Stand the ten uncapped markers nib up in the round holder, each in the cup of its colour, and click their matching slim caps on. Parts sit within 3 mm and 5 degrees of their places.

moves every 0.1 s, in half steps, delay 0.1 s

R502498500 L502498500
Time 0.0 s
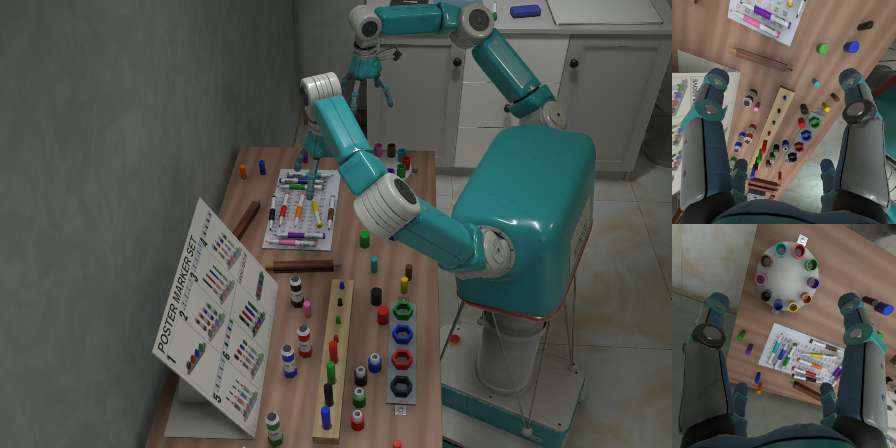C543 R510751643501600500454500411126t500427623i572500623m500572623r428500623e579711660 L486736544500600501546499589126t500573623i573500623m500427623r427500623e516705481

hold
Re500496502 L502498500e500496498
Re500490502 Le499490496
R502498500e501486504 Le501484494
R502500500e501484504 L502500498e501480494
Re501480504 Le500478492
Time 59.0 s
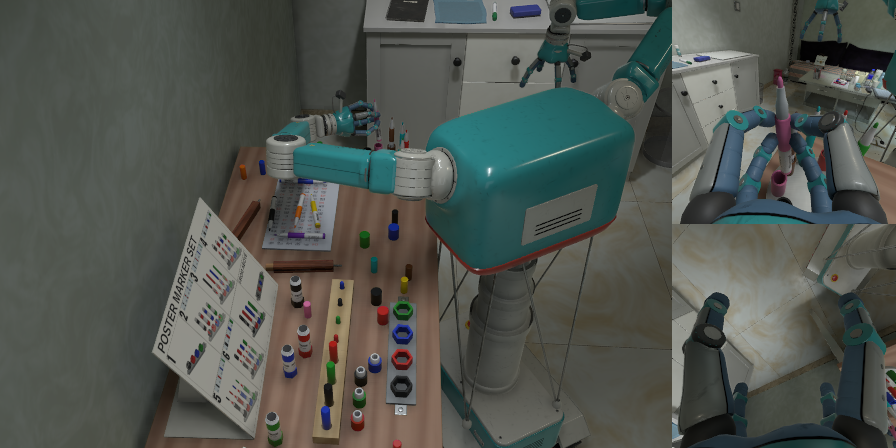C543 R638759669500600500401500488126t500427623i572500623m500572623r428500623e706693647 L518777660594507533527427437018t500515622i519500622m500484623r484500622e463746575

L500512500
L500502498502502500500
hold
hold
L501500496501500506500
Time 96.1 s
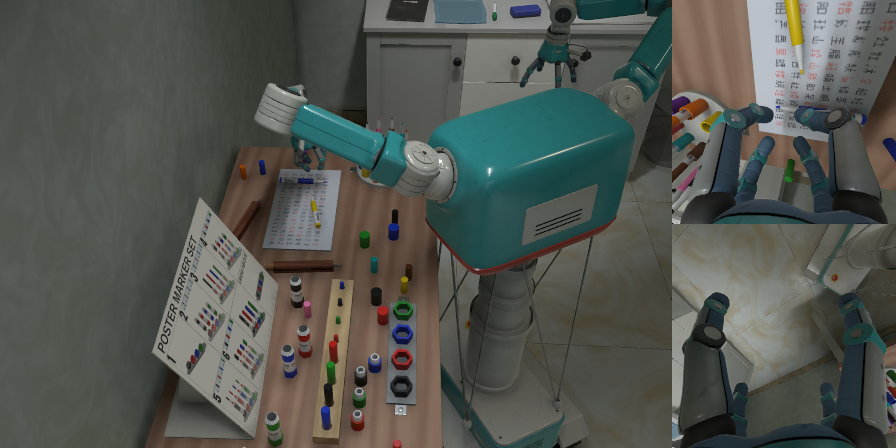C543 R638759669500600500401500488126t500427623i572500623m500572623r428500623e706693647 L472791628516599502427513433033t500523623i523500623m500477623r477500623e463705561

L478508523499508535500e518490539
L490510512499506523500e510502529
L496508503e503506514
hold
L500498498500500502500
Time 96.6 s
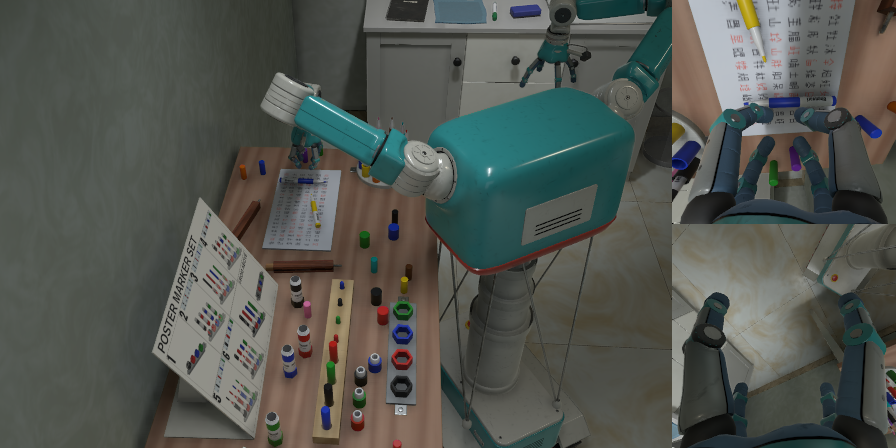C543 R638759669500600500401500488126t500427623i572500623m500572623r428500623e706693647 L467794632493600501422495437033t500523623i523500623m500477623r477500623e466703569

hold
hold
L502514498
L502534500
L500548500
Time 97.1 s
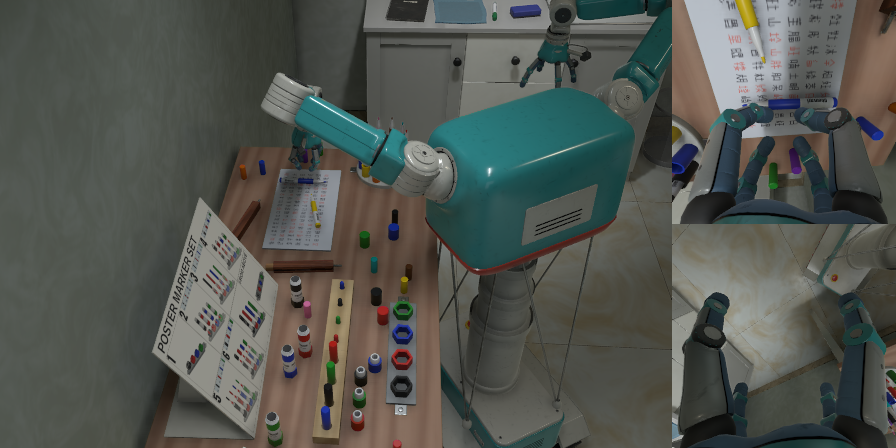C543 R638759669500600500401500488126t500427623i572500623m500572623r428500623e706693647 L467796632492600500422494437033t500523623i523500623m500477623r477500623e466704570

L500550500502498498500
L502546500
L502538498
L500524498
L500510498
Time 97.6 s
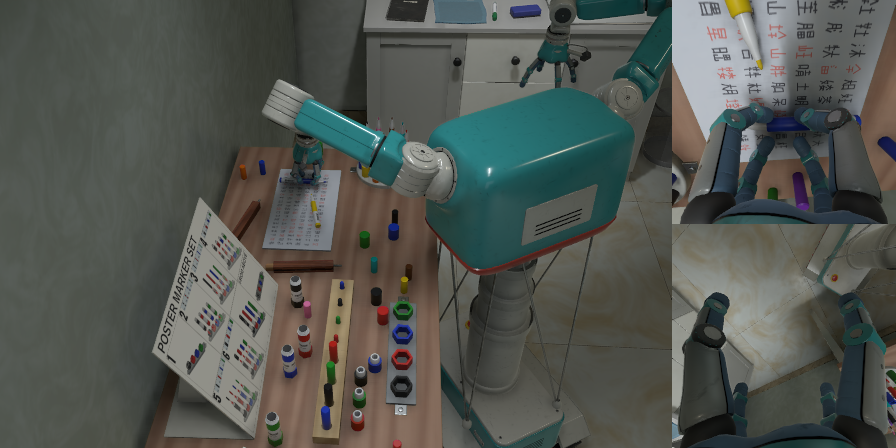C543 R638759669500600500401500488126t500427623i572500623m500572623r428500623e706693647 L467809632494600501423496437033t500523623i523500623m500477623r477500623e465711574

hold
L502498500
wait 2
L500500498t500496500i496500500m500504500r503500501
L500504498t500495500i495500500m500505500r504500501
Lt500495500i495500500r504500500
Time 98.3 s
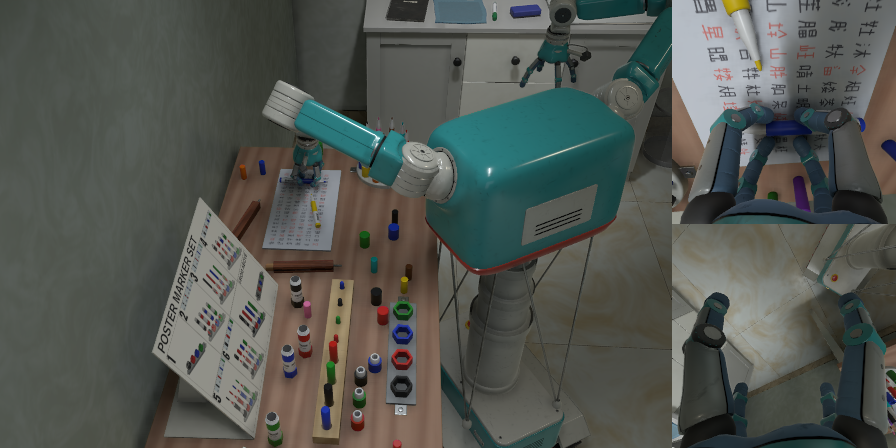C543 R638759669500600500401500488126t500427623i572500623m500572623r428500623e706693647 L467810632494600501423496437030t500521623i522500623m500478623r478500623e465712575

Lt500495500i495500500m500505500r506500500
Lt500495500i495500500m500505500r506500500
Lt500499499i499500499m500501499r502500499
L498502498t500495497i493500497m500507497r508500496
L498498498t500491495i487500494m500513494r514500493
L500482498t500488494i484500492m500516492r517500491
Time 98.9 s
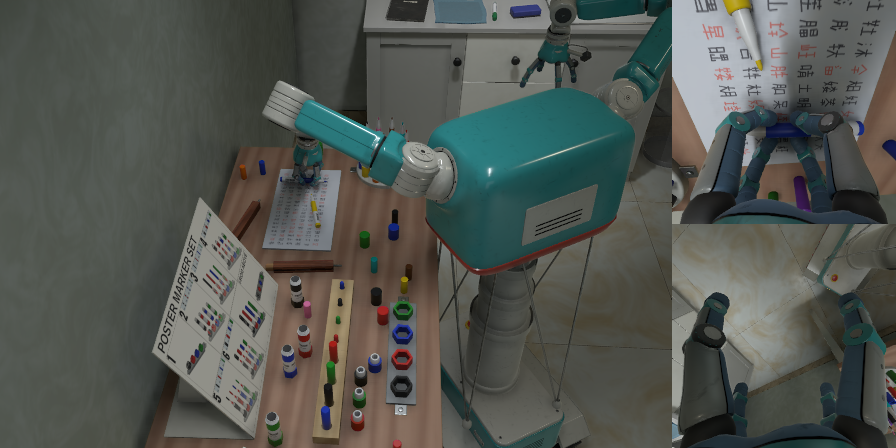C543 R638759669500600500401500488126t500427623i572500623m500572623r428500623e706693647 L467810632494600501423496437022t500517623i518500623m500482623r482500624e465712575

L502464498500500500500
L506452501500498492500
L511450504502496479500t500490495m500514493r515500492
L518452509503492467500i486500493
L529460510504490458500
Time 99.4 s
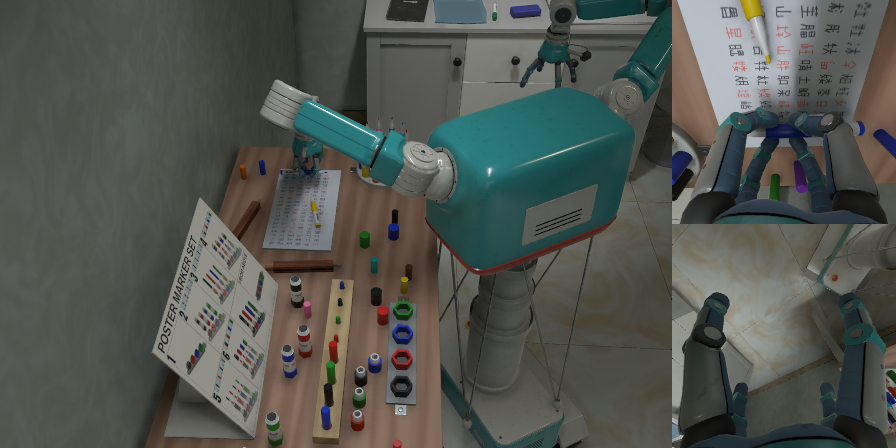C543 R638759669500600500401500488126t500427623i572500623m500572623r428500623e706693647 L469801633501600502423502436019t500516622i516500622m500483622r483500623e464709571

L533462512505492454500
L535464513505492452500
L535466513505490452500
L535468513505490452500
L537468513505490452500
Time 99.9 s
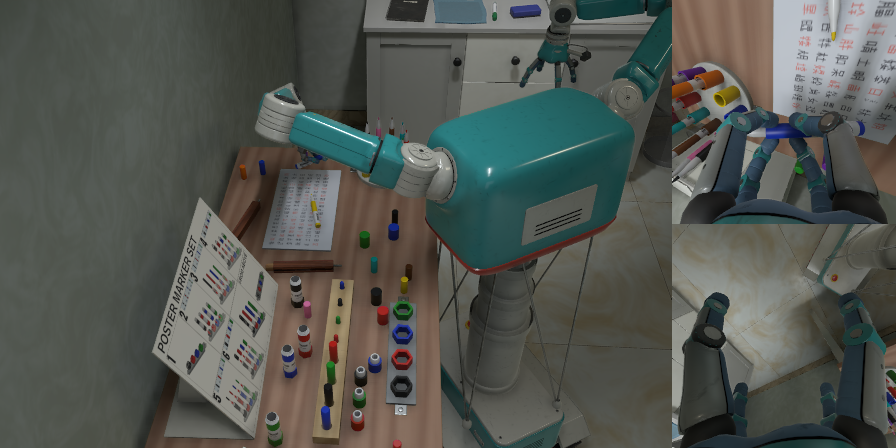C543 R638759669500600500401500488126t500427623i572500623m500572623r428500623e706693647 L479790637545589508439538430019t500516622i517500622m500483622r483500623e460716565

L540470514505490452500
L542472514505490452500
L542474514505492454500
L542476514505490454500
L544478516505490452500
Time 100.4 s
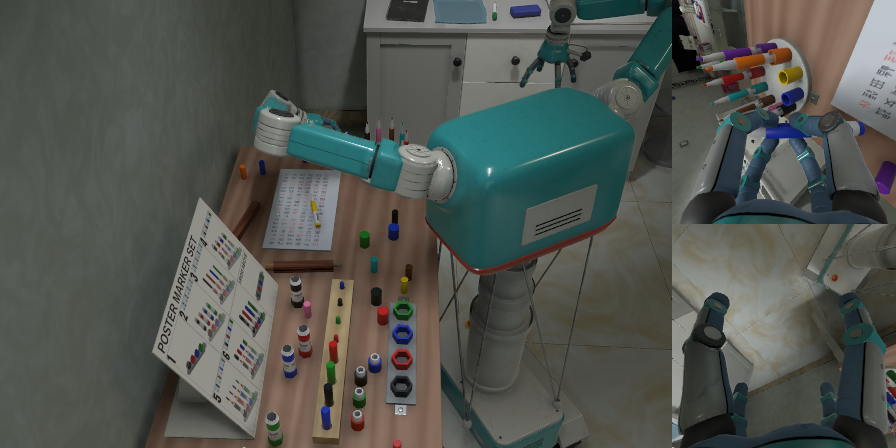C543 R638759669500600500401500488126t500427623i572500623m500572623r428500623e706693647 L491782641578560517468562428019t500516622i517500622m500483622r483500623e458725565

L546478515505490452500
L546480515505490452500e499540504
L546480513505490454500e499542506
L542484514505492456500e502546508
L526500507505494466500
